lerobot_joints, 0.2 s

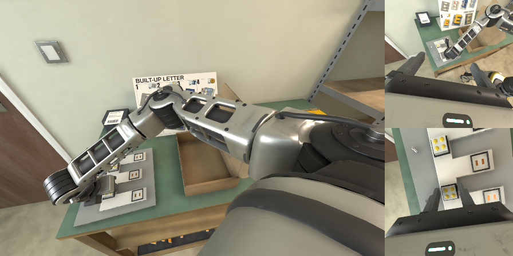R joints 82 5 -112 82 -120 77 118, 482 -16 36, 37 -21 -91, -49 -87 1, 44. L joints 59 48 -9 121 -77 98 0, 381 171 420, 33 -70 -64, -91 -42 0, 110. Torso joints 460. Base. Head -44 40. Camera 101 -59 523, 55 -53 -65, -70 -72 0
{"right_j1.pos": 81.6, "right_j2.pos": 4.6, "right_j3.pos": -112.4, "right_j4.pos": 82.5, "right_j5.pos": -119.9, "right_j6.pos": 76.8, "right_j7.pos": 117.8, "right_grip.pos": 40, "left_j1.pos": 58.8, "left_j2.pos": 48.5, "left_j3.pos": -9.2, "left_j4.pos": 121.4, "left_j5.pos": -77.3, "left_j6.pos": 97.5, "left_j7.pos": -0.3, "left_grip.pos": 100, "t1.pos": 460.4, "forward.pos": 0.0, "left.pos": 0.0, "turn_left.pos": 0.0, "pan.pos": -44.2, "tilt.pos": 40.2}

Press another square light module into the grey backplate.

{"right_j1.pos": 81.7, "right_j2.pos": 4.7, "right_j3.pos": -112.3, "right_j4.pos": 82.5, "right_j5.pos": -119.7, "right_j6.pos": 76.7, "right_j7.pos": 117.7, "right_grip.pos": 40, "left_j1.pos": 58.7, "left_j2.pos": 48.5, "left_j3.pos": -9.2, "left_j4.pos": 121.4, "left_j5.pos": -77.3, "left_j6.pos": 97.5, "left_j7.pos": -0.4, "left_grip.pos": 100, "t1.pos": 460.5, "forward.pos": 0.0, "left.pos": 0.0, "turn_left.pos": 0.0, "pan.pos": -44.2, "tilt.pos": 40.2}
